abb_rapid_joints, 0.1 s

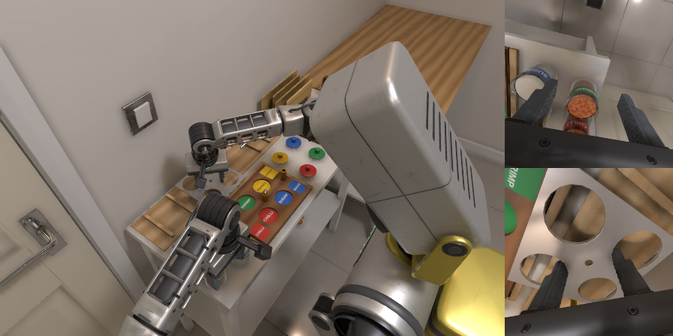R joints 92 9 -96 59 -98 87 -85, 581 -73 59, 15 -15 -98, 70 71 0, 55. L joints 86 43 -74 125 95 -103 83, 338 135 115, 0 0 -100, -1 100 0, 76. Torso joints 368. Base. Camera 92 358 777, 42 -55 -72, -80 -59 -2
T_ROB_R: MoveAbsJ [91.8,8.8,-95.5,58.6,-98.1,87.3,-84.9], vmax, fine, tool0;
T_ROB_R: g_MoveTo 55.4;
T_ROB_L: MoveAbsJ [85.6,42.9,-73.9,125.3,94.9,-102.5,82.9], vmax, fine, tool0;
T_ROB_L: g_MoveTo 75.9;
Set_torso [367.7];
Set_base [0.0,0.0,0.0];

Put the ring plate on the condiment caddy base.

T_ROB_R: MoveAbsJ [94.4,16.1,-94.6,76.4,-96.9,90.9,-75.0], vmax, fine, tool0;
T_ROB_R: g_MoveTo 45.2;
T_ROB_L: MoveAbsJ [85.6,42.9,-73.9,125.3,94.8,-102.5,83.0], vmax, fine, tool0;
Set_base [-0.1,0.0,0.0];
